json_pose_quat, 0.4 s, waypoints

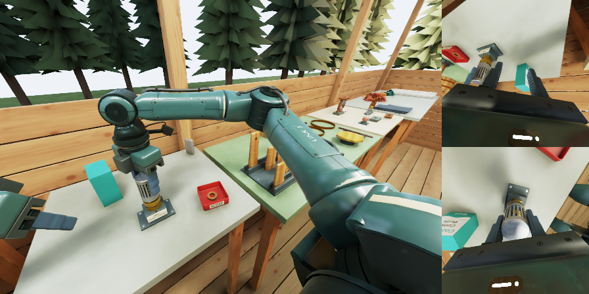R 457 -63 911, 1 0 -100, -89 -45 0, 45. L 405 100 955, 40 -28 -88, 57 82 0, 53. Base. Camera 103 -52 1200, 71 -50 -50, -57 -82 0
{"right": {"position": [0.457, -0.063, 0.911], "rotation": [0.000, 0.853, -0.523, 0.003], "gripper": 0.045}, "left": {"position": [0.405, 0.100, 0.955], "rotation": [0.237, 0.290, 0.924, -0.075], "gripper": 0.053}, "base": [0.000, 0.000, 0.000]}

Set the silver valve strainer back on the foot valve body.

{"right": {"position": [0.457, -0.062, 0.910], "rotation": [0.002, 0.535, -0.845, -0.002], "gripper": 0.036}, "left": {"position": [0.406, 0.099, 0.956], "rotation": [0.238, 0.287, 0.925, -0.074]}}
